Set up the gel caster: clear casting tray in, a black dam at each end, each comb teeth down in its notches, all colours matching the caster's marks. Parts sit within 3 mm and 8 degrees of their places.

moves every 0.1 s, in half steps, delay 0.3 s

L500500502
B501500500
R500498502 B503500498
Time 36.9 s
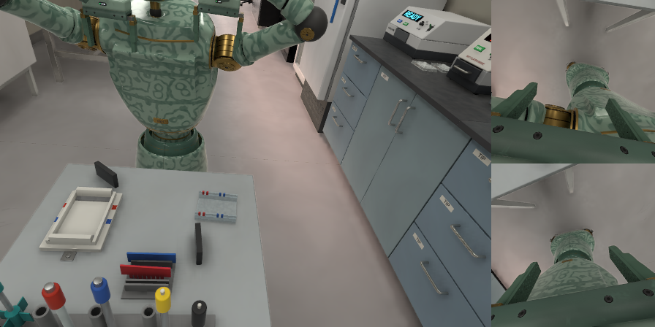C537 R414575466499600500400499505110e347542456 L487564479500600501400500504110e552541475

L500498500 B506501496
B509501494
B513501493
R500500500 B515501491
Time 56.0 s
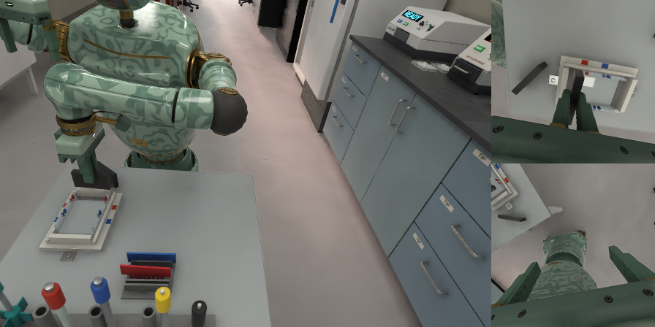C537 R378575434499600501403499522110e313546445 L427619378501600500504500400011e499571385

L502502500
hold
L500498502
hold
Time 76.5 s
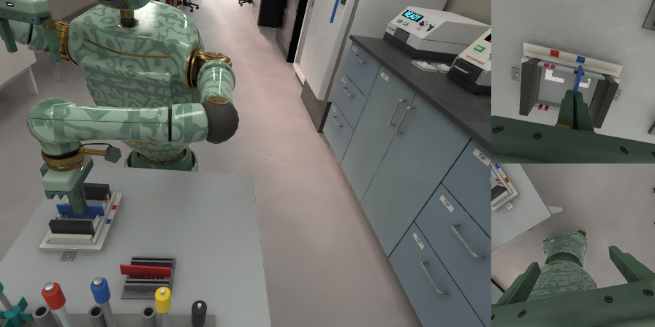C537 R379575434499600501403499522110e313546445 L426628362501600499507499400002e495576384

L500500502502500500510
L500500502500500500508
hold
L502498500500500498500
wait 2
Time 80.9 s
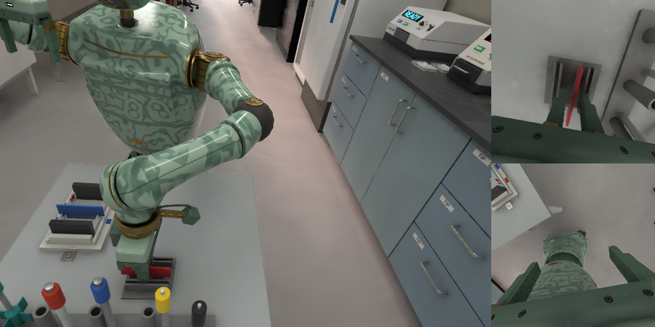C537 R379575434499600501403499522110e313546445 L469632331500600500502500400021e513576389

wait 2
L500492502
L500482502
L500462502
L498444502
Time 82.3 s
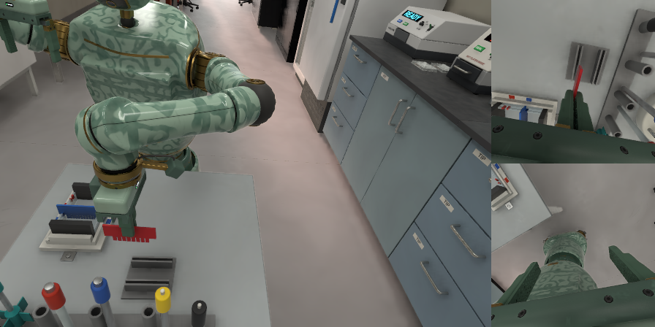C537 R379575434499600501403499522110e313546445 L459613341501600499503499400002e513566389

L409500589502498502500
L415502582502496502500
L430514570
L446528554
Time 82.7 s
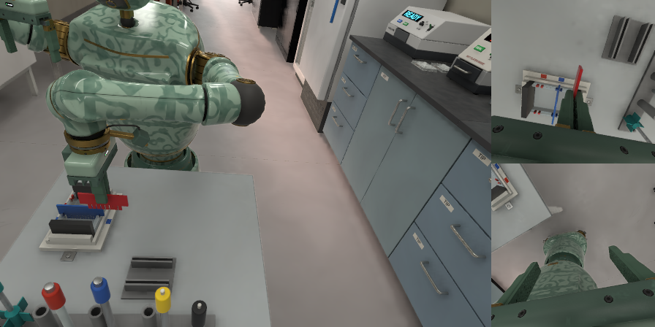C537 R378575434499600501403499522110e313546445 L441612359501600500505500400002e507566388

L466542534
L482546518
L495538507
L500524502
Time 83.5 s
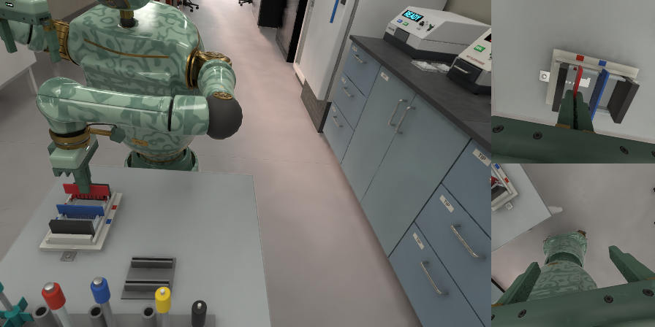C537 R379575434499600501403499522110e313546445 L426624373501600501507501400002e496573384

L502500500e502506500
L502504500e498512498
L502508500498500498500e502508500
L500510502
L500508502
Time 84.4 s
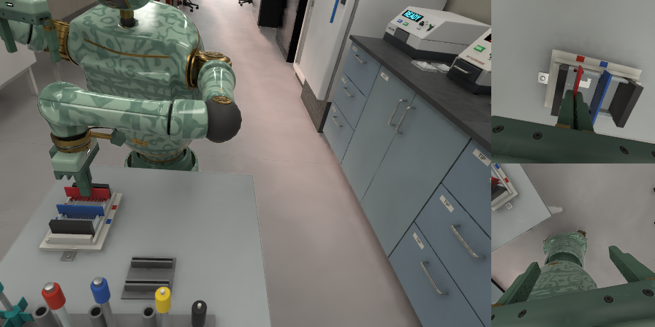C537 R378575434499600501403499522110e313546445 L426626373502600500507500400002e496575384

L500510502
hold
L500502502
hold
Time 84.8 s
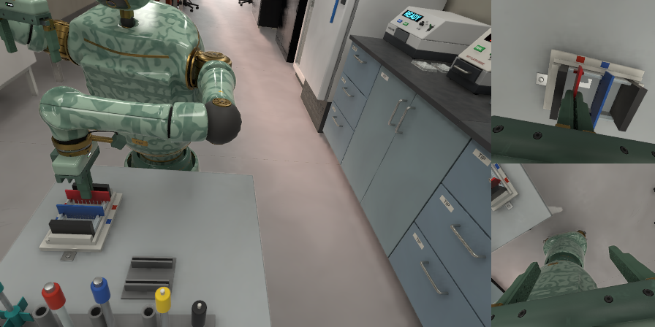C537 R378575434499600501403499522110e313546445 L426628373502600500507499400002e496577384

hold
L500498500500500500500
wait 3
L500500502500500500510
L500500502500500500508
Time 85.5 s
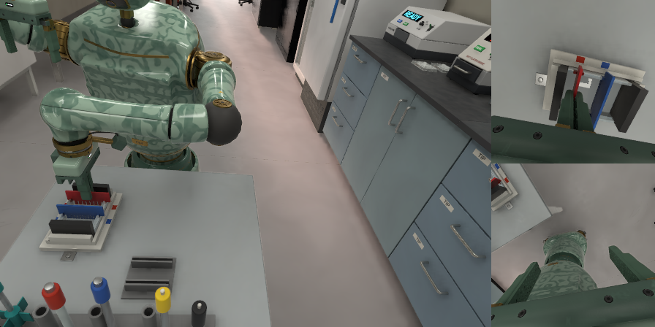C537 R378575434499600501403499522110e313546445 L426629373501600500507499400002e496577384

hold
hold
hold
hold
L500492500
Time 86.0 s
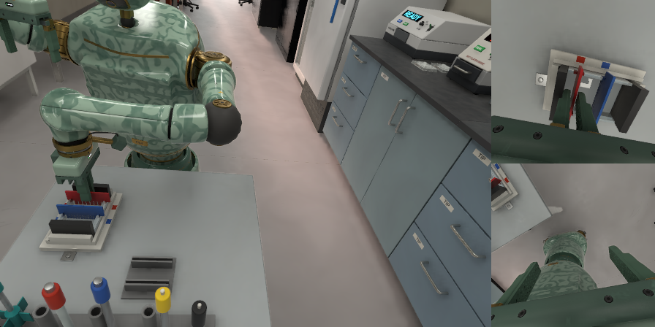C537 R378575434499600501403499522110e313546445 L426629373501600500507500400010e496577384

L500484500
L502464502
L502444504500500500540
L503420512
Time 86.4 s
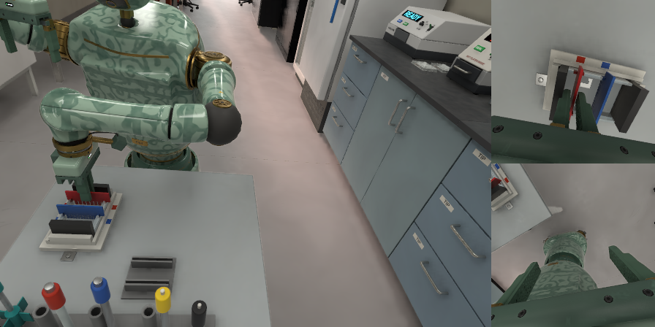C537 R378575434499600501403499522110e313546445 L426628373501600500507500400010e496577384

L505410524500500500540
L508414537502500500540
L511432543502500498540
L508454535500500498519
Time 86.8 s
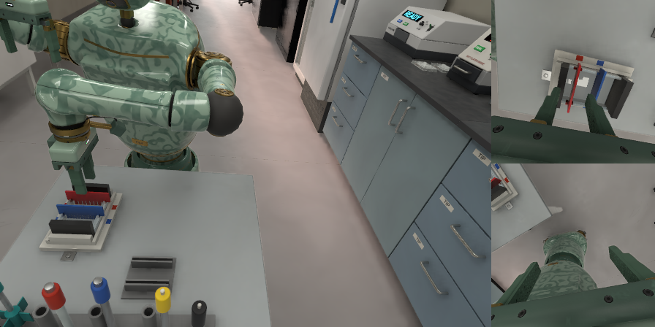C537 R379575434499600501403499522110e313546445 L426617374501600500507499400050e497570385

L505474524
L503488512
hold
hold
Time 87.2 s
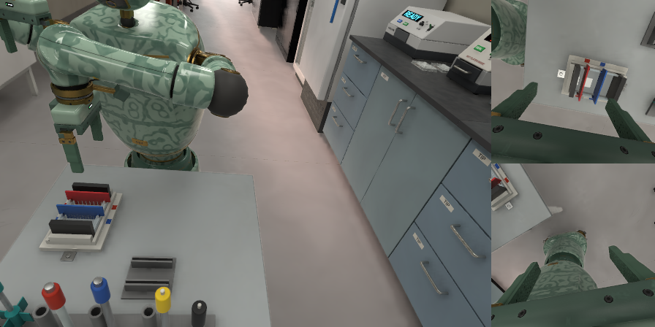C537 R379575434499600501403499522110e313546445 L428603382502600500507500400110e498561387

hold
hold
hold
hold
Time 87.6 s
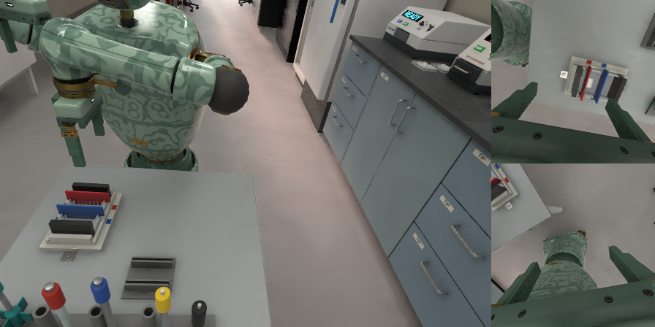C537 R378575434499600501403499522110e313546445 L428601383502600500507500400110e498560387

hold
hold
hold
hold
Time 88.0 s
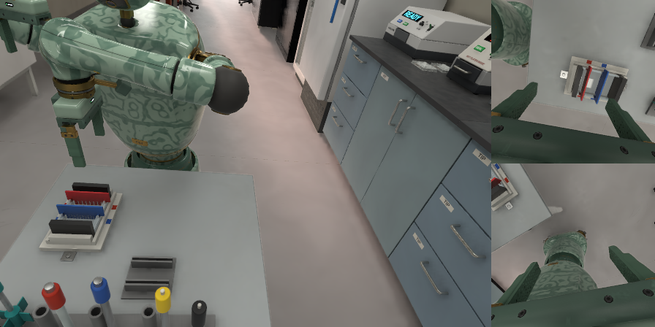C537 R378575434499600501403499522110e313546445 L428601383502600500507500400110e498560387

hold
hold
hold
hold
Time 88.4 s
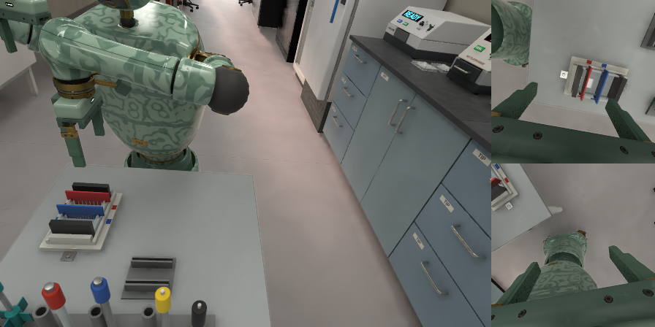C537 R378575434499600501403499522110e313546445 L428601383502600500507500400110e498560387

done
